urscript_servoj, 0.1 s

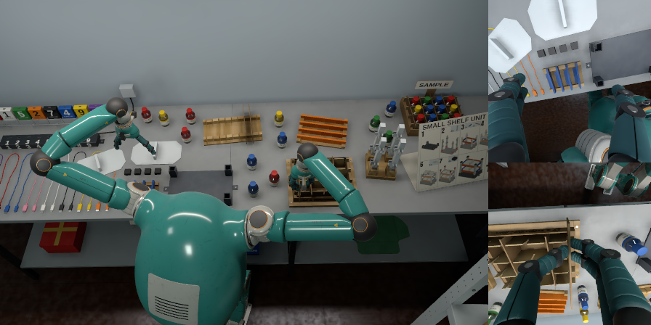R joints 130 116 -79 137 117 -91 -55, 337 -319 144, 4 7 -100, -27 96 5, 0, tips 0 -8 145, 12 7 146, -12 7 147. L joints 75 132 -11 126 -41 98 -49, 294 326 249, 0 0 -100, 0 -100 0, 126, tips 0 75 145, 12 -74 147, -12 -74 147. Torso joints 347. Base. Camera -523 -407 1551, 54 19 -82, 26 -96 -5
servoj([2.2773, 2.0281, -1.3773, 2.3876, 2.0341, -1.5891, -0.9625]) # right
rq_move(255) # right
set_thumb([0.000, -0.008, 0.145]) # right
set_index([0.012, 0.007, 0.146]) # right
set_middle([-0.012, 0.007, 0.147]) # right
servoj([1.3064, 2.2966, -0.1957, 2.2051, -0.7126, 1.7101, -0.8558]) # left
rq_move(0) # left
set_thumb([0.000, 0.075, 0.145]) # left
set_index([0.012, -0.074, 0.147]) # left
set_middle([-0.012, -0.074, 0.147]) # left
set_torso([0.347])
set_base([0.000, 0.000, 0.0000])

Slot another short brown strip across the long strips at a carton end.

servoj([2.2620, 2.0307, -1.3865, 2.3960, 2.0184, -1.5730, -0.9650]) # right
rq_move(254) # right
set_thumb([0.000, 0.004, 0.139]) # right
set_index([0.012, -0.001, 0.142]) # right
set_middle([-0.012, -0.004, 0.142]) # right
servoj([1.3061, 2.2971, -0.1946, 2.2056, -0.7124, 1.7104, -0.8553]) # left
set_base([0.000, 0.000, -0.0001])
